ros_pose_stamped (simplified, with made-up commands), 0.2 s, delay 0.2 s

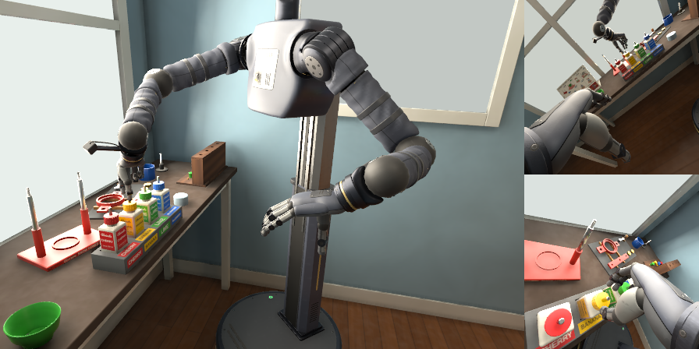R 531 -82 964, 0 0 -100, -2 -100 0, 39, tips 15 19 125, 24 74 125, 6 74 125, -10 40 65, -22 40 58. L 291 431 1015, 18 -19 -96, -65 72 -26, 96, tips 15 12 123, 21 -106 124, 4 -106 125, -13 -107 122, -28 -104 102. Base. Camera 667 908 1362, -49 -81 -33, -86 51 4
right_pose: {position: {x: 0.5315, y: -0.0822, z: 0.9640}, orientation: {x: -1.000, y: 0.011, z: -0.001, w: 0.000}}
right_gripper: {position: 0.0393}
right_thumb: {thumb_x: 0.0147, thumb_y: 0.0195, thumb_z: 0.1245}
right_index: {index_x: 0.0236, index_y: 0.0742, index_z: 0.1252}
right_middle: {middle_x: 0.0059, middle_y: 0.0735, middle_z: 0.1248}
right_ring: {ring_x: -0.0098, ring_y: 0.0402, ring_z: 0.0651}
right_little: {little_x: -0.0217, little_y: 0.0403, little_z: 0.0582}
left_pose: {position: {x: 0.2909, y: 0.4312, z: 1.0146}, orientation: {x: -0.356, y: 0.925, z: -0.123, w: 0.048}}
left_gripper: {position: 0.0960}
left_thumb: {thumb_x: 0.0150, thumb_y: 0.0120, thumb_z: 0.1231}
left_index: {index_x: 0.0211, index_y: -0.1057, index_z: 0.1242}
left_middle: {middle_x: 0.0040, middle_y: -0.1062, middle_z: 0.1253}
left_ring: {ring_x: -0.0125, ring_y: -0.1069, ring_z: 0.1215}
left_little: {little_x: -0.0281, little_y: -0.1044, little_z: 0.1022}
base: {forward: 0.0000, left: 0.0000, turn_left: 0.000}

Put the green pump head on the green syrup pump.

right_pose: {position: {x: 0.5313, y: -0.0821, z: 0.9639}, orientation: {x: -1.000, y: 0.011, z: -0.001, w: 0.001}}
right_gripper: {position: 0.0615}
right_thumb: {thumb_x: 0.0147, thumb_y: -0.0080, thumb_z: 0.1237}
right_index: {index_x: 0.0175, index_y: 0.1027, index_z: 0.1245}
right_middle: {middle_x: 0.0053, middle_y: 0.0437, middle_z: 0.0863}
right_ring: {ring_x: -0.0098, ring_y: 0.0402, ring_z: 0.0657}
right_little: {little_x: -0.0217, little_y: 0.0393, little_z: 0.0590}
left_pose: {position: {x: 0.2907, y: 0.4311, z: 1.0146}, orientation: {x: -0.356, y: 0.925, z: -0.123, w: 0.048}}
